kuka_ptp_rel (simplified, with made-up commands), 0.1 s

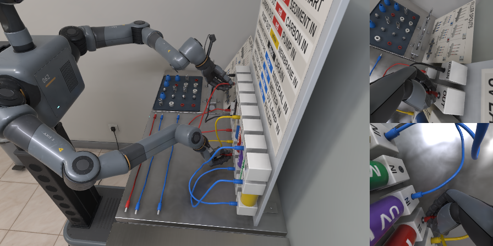R joints 52 32 -62 76 43 -49 -154, 747 -54 75, 83 48 -29, -22 -20 -95, 3, tips 13 38 123, 24 57 125, 6 60 125, -13 51 121. L joints 72 53 -68 94 50 -76 -158, 750 165 276, 87 -27 -41, 18 -60 78, 2, tips 15 -42 122, 25 -62 125, 6 -57 125, -13 -50 120. Torso joints 767. Base. Camera 663 -668 791, -10 74 -67, 99 10 -3

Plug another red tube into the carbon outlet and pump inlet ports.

R: PTP_REL {A1 0.06, A2 -0.10, A3 -0.02, A4 -0.22, A5 0.11, A6 0.06, A7 -0.11}
R: GRIP(0.0)
L: PTP_REL {A1 0.26, A2 -0.64, A3 -0.12, A4 -1.24, A5 0.11, A6 0.33, A7 -0.49}
L: GRIP(0.0)
